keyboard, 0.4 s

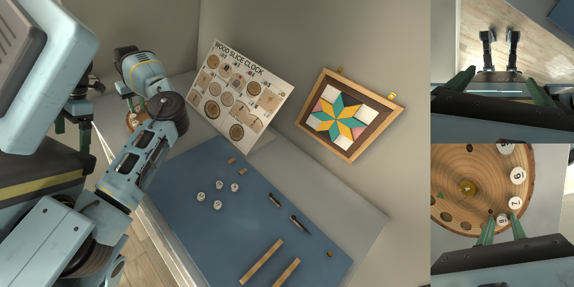R -248 562 684, 0 100 0, -78 0 -63, 33. L -329 448 392, -16 93 -34, 80 -8 -59, 110. Base. Camera 624, 9 73 68, 99 -12 0

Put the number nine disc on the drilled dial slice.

R> d19 r35 s16 e3
